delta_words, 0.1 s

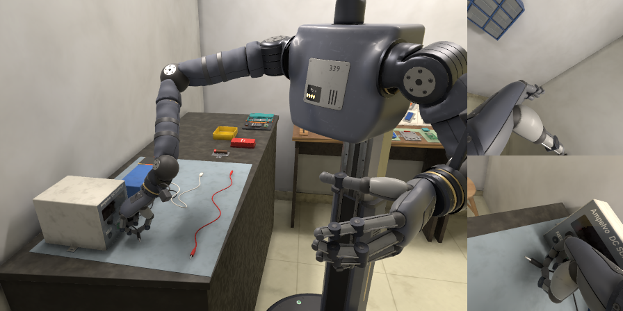R -296 585 791, -2 100 6, -95 0 -33, 0, tips 18 38 106, 19 52 108, 6 44 68, -10 40 61, -21 40 55. L 114 224 356, -96 5 28, 27 -16 95, 96, tips 15 12 123, 21 -106 124, 4 -106 125, -13 -107 122, -28 -104 102. Base. Camera 603, -1 39 92, 100 2 0

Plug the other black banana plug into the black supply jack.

R right 7 up 14 near 6 tipnear 1 cw 9 tipright 2t502511494i502489493m500500498r500501498l500500499 L right 0 B500500500
